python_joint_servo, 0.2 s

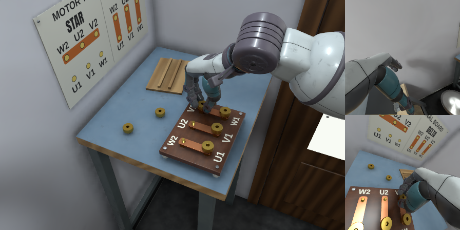R joints 26 29 -8 98 8 -79 39, 701 -404 60, 2 0 -100, 87 -49 1, 14, tips 21 41 153, 34 72 154, 10 79 155. L joints 61 19 -27 91 23 -95 26, 825 152 329, 0 0 -100, -100 0 0, 119, tips 21 13 152, 30 -130 154, 6 -130 154. Torso joints 554. Base. Camera 518 105 570, 33 -62 -71, -90 -43 -4
right.servo_j([0.446, 0.499, -0.144, 1.719, 0.131, -1.378, 0.687])
right.gripper.move(0.014)
right.move_thumb(0.021, 0.041, 0.153)
right.move_index(0.034, 0.072, 0.154)
right.move_middle(0.010, 0.079, 0.155)
left.servo_j([1.064, 0.333, -0.466, 1.597, 0.402, -1.663, 0.450])
left.gripper.move(0.119)
left.move_thumb(0.021, 0.013, 0.152)
left.move_index(0.030, -0.130, 0.154)
left.move_middle(0.006, -0.130, 0.154)
torso.move(0.554)
base.move(0.000, 0.000, 0.000)

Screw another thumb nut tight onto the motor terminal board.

right.servo_j([0.445, 0.527, -0.148, 1.711, 0.201, -1.344, 0.611])
right.gripper.move(0.000)
right.move_thumb(0.023, 0.050, 0.151)
right.move_index(0.033, 0.069, 0.153)
right.move_middle(0.009, 0.073, 0.153)
left.servo_j([1.063, 0.332, -0.467, 1.595, 0.402, -1.663, 0.450])
